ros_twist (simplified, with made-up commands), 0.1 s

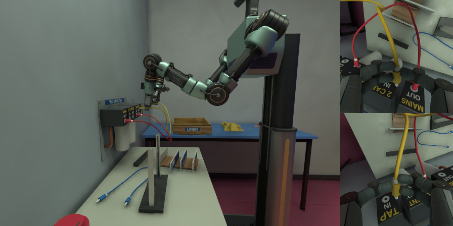R 600 -142 324, 19 28 -94, 15 94 30, 7, tips 0 -14 129, 12 9 131, -12 11 131. L 593 122 322, 20 -30 -93, -10 94 -33, 7, tips 0 14 130, 12 -9 130, -12 -11 131. Base. Camera 415 949 408, 7 -99 -13, -100 -7 -1

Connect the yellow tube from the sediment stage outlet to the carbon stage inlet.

right_twist: {linear: {x: 0.009, y: 0.021, z: -0.020}, angular: {x: -0.01, y: 0.00, z: 0.09}}
right_gripper: {position: 0.000}
right_thumb: {thumb_x: 0.000, thumb_y: 0.000, thumb_z: 0.000}
right_index: {index_x: 0.000, index_y: 0.000, index_z: 0.000}
right_middle: {middle_x: 0.000, middle_y: 0.000, middle_z: 0.000}
left_twist: {linear: {x: 0.009, y: -0.009, z: -0.010}, angular: {x: 0.00, y: -0.01, z: -0.04}}
left_gripper: {position: 0.000}
left_thumb: {thumb_x: 0.000, thumb_y: 0.000, thumb_z: 0.000}
left_index: {index_x: 0.000, index_y: 0.000, index_z: 0.000}
left_middle: {middle_x: 0.000, middle_y: 0.000, middle_z: 0.000}
cmd_vel: {linear: {x: 0.000, y: 0.000}, angular: {z: 0.00}}
